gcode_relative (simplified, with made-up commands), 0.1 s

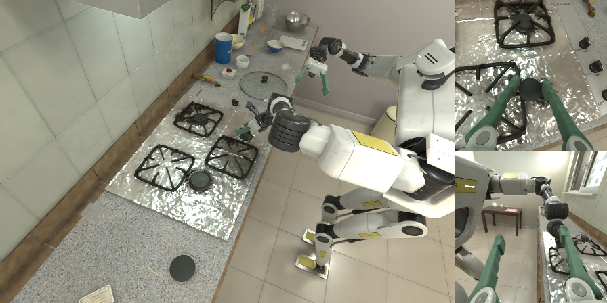R 454 -130 337, -15 99 -7, 96 16 24, 124. L 691 24 81, 59 -18 -79, -29 -96 0, 52. Camera 411 907 991, 24 -60 -76, -90 -44 7

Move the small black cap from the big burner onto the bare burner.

T2 G91 G1 X-1.9 Y-9.9 Z-7.9 A0.2 B0.1 C-0.9 S46.4
